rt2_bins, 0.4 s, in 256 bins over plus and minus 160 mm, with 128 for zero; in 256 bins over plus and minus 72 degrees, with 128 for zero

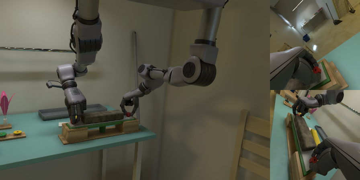R 412 -140 90, 9 1 -100, 74 67 7, 17, tips 15 31 124, 22 63 125, 5 63 125, -11 40 65, -27 38 58. L 416 140 90, -6 -5 -100, 99 8 -6, 18, tips 15 -30 124, 22 -63 126, 5 -62 125, -11 -40 65, -27 -38 59. Base. Camera -504 426 431, 82 -53 -20, -53 -84 7

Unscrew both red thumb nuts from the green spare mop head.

0 128 128 128 127 128 209 252 129 136 122 128 122 125 128 123 125 128 128 126 128 128 126 127 128 128 127 128 208 252 131 113 116 128 137 123 128 136 122 128 128 126 128 128 126 128 128 128
